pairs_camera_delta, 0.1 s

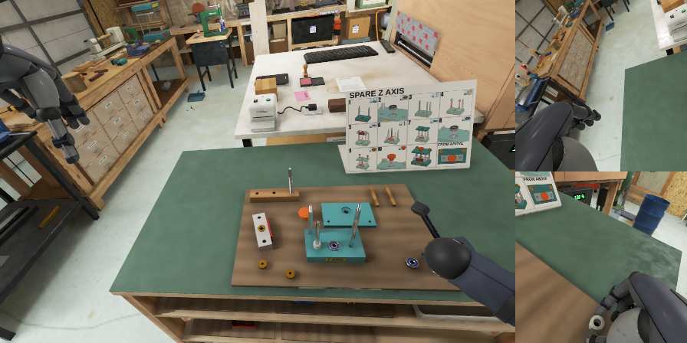R 454 212 619, 6 47 88, 97 -22 5, 13, tips 15 27 125, 15 65 126, 7 44 74, -10 40 66, -21 39 60. L -265 -54 348, 13 75 64, 44 54 -72, 96, tips 15 12 123, 21 -106 124, 4 -106 125, -13 -107 122, -28 -104 102. Base. Camera 646, -13 -75 -64

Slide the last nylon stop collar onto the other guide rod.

R: position x=+0 y=+0 z=+0 grip=-7 thumb thumb_x=+0 thumb_y=+5 thumb_z=+0 index index_x=+0 index_y=-6 index_z=+0 middle middle_x=+0 middle_y=+0 middle_z=+0 ring ring_x=+0 ring_y=+0 ring_z=-1 little little_x=+1 little_y=+0 little_z=+0 | L: position x=+0 y=+0 z=+0 | base forward=+0 left=+0 turn_left=+0.0
